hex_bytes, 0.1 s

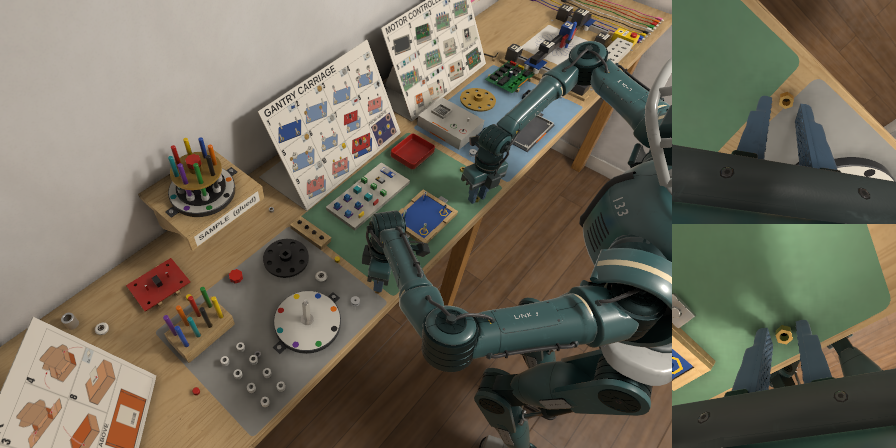R 386 1080 955, 0 100 0, 89 0 46, 24. L 100 1056 665, -2 100 -1, -25 -1 -97, 24. Base. Camera 1946, 0 78 62, 100 0 0

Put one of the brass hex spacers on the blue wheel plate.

8047FD805800800800C82800800800800800800C7F800800800
